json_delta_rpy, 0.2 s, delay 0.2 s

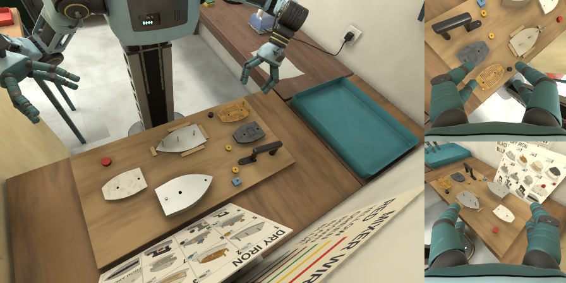R 316 -358 1090, 66 57 -48, 68 -73 7, 112, tips 19 -66 131, 19 66 131, -19 66 131, -19 -66 131. L 416 212 1027, 19 -46 -87, -59 -76 27, 66, tips 19 40 131, 19 -42 131, -19 -42 131, -19 42 131. Base. Camera 803 -249 1507, -42 36 -83, 49 86 13

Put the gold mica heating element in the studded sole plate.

{"left": {"position": {"x": -13.1, "y": 14.8, "z": -39.7}, "rotation": {"roll": 5.3, "pitch": 1.1, "yaw": 10.3}, "grip": 0.28, "thumb": {"thumb_x": 0.0, "thumb_y": -7.9, "thumb_z": 0.0}, "index": {"index_x": 0.0, "index_y": 7.3, "index_z": 0.1}, "middle": {"middle_x": 0.0, "middle_y": 7.3, "middle_z": 0.1}, "ring": {"ring_x": 0.0, "ring_y": -7.3, "ring_z": 0.1}}}
